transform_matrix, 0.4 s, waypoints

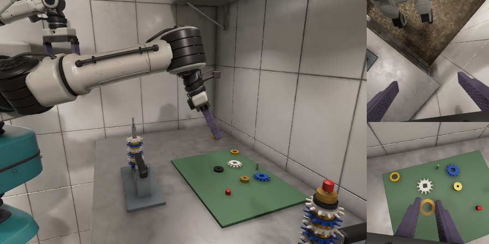R 522 -497 990, 15 -40 -90, -94 -34 -1, 31. L 427 107 1200, 0 0 -100, 0 100 0, 128. Base. Camera -247 -697 1272, 88 38 -29, 39 -92 -1
right matrix: 0.309 -0.939 0.153 0.522 -0.849 -0.345 -0.401 -0.497 0.429 -0.005 -0.903 0.990; gripper: 0.031
left matrix: -1.000 -0.002 0.000 0.427 -0.002 1.000 -0.001 0.107 0.000 -0.001 -1.000 1.200; gripper: 0.128
base: 0.000 0.000 0.000

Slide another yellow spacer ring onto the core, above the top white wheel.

right matrix: 0.310 -0.940 0.144 0.446 -0.851 -0.342 -0.398 -0.366 0.423 0.001 -0.906 1.056; gripper: 0.029
left matrix: -1.000 -0.002 0.001 0.427 -0.002 1.000 -0.001 0.107 -0.001 -0.001 -1.000 1.200
